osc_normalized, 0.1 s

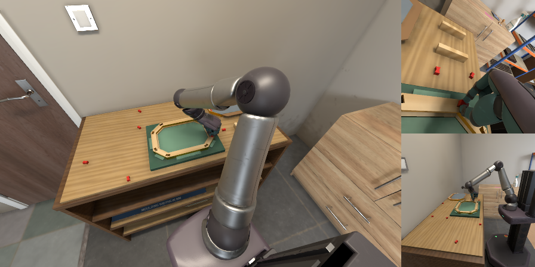R 417 -183 66, -4 -4 -100, -59 -80 6, 0, tips 16 38 124, 16 55 125, 6 45 63, -10 43 56, -22 42 51. Base. Camera 11 114 602, 59 -34 -73, -49 -87 0

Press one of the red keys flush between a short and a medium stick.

[-0.001, -0.003, -0.003, 0.024, -0.011, 0.000, 1.00, 0.000, 0.000, 0.000, 0.000, 0.000, 0.000, 0.000, 0.000, 0.000, 0.000, 0.000, 0.000, 0.000, 0.000, 0.000, 0.000, 0.000, 0.000]
